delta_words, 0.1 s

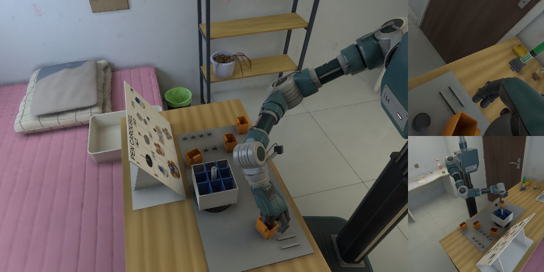R 189 782 432, 0 100 -1, 58 -1 -81, 76, tips 15 1 124, 24 92 125, 6 92 125, -10 41 66, -21 39 59. Base. Camera 884, -1 71 71, 100 2 0

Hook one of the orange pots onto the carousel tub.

R right 1 down 5 tipaway 0t500500500i500500500m500500500l500500500 B500500500
